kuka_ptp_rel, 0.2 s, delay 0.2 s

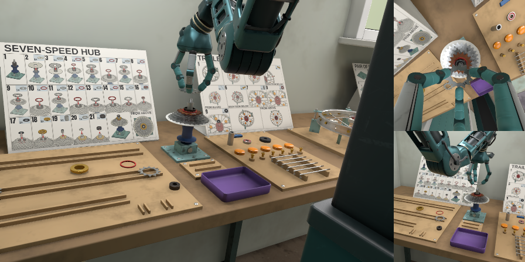R joints 24 32 88 28 -90 140, 560 -157 197, 0 0 -100, -92 -39 0, 44, tips 0 -29 151, 27 15 152, -27 15 152. Torso joints 776. Base. Camera -198 317 367, 79 -53 -32, -52 -84 11

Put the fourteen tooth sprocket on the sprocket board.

PTP_REL {A1 -3.99, A2 -4.79, A3 5.73, A4 -0.95, A5 -0.01, A6 1.80}
GRIP(28.9)
